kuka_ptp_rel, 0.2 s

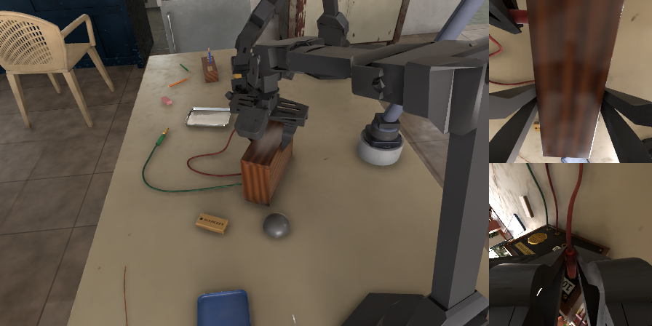R joints 51 23 98 54 40 -155, 308 3 81, -11 69 -72, -24 -72 -65, 8. L joints 61 17 91 1 71 131, 269 92 102, 0 -2 -100, -95 33 -1, 58. Camera 266 628 545, 8 -73 -68, -100 -6 -5

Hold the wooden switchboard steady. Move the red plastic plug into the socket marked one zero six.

R: GRIP(0.0)
L: GRIP(47.8)
